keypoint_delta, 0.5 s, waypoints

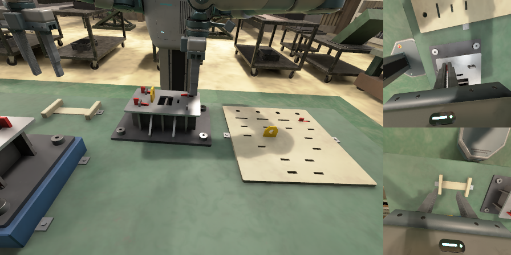R -433 225 561, 0 100 0, 100 0 -4, 60. L 22 260 555, 0 100 0, -4 0 -100, 5. Camera 358, 4 60 80, 100 -6 0

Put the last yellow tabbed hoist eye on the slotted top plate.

R501500500499500500499500500 L505484498498500487499500513
